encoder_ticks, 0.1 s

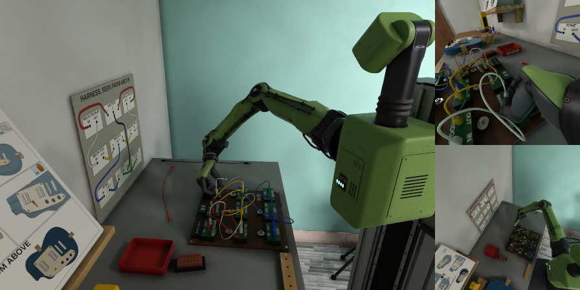R joints -50 106 81 58 107, 370 -400 829, -33 54 -78, 86 50 -1, 1, tips 20 34 106, 19 54 107, 7 46 62, -10 43 56. Torso joints 594. Base. Camera 546 500 1412, -19 -91 -38, -98 21 -2
1476,3248,2972,2712,3261,1,20,34,106,19,54,107,7,46,62,-10,43,56,594,0,0,2048

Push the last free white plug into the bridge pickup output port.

1477,3251,2968,2717,3262,3,20,32,106,19,56,107,7,46,62,-10,43,56,594,0,0,2048
